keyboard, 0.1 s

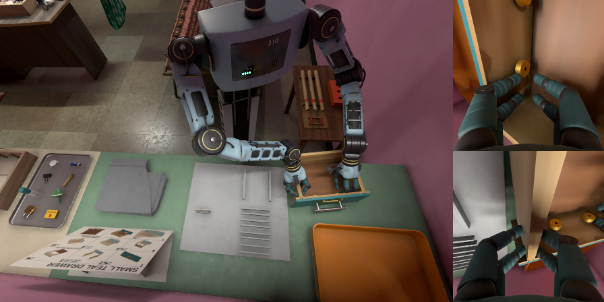R 251 854 260, 28 86 -42, 96 -27 10, 8, tips 19 -13 130, 19 11 130, -19 14 130, -19 -10 130. L 455 882 271, 6 84 -53, -8 54 84, 17, tips 19 15 131, 19 -18 131, -19 -15 131, -19 15 131. Base. Camera 947, -5 88 47, 100 6 0

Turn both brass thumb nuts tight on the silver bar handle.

R> x8 thumb 0 3 -4 index 0 1 1 middle 0 1 2 ring 0 1 -4 L> x15 index 0 2 -1
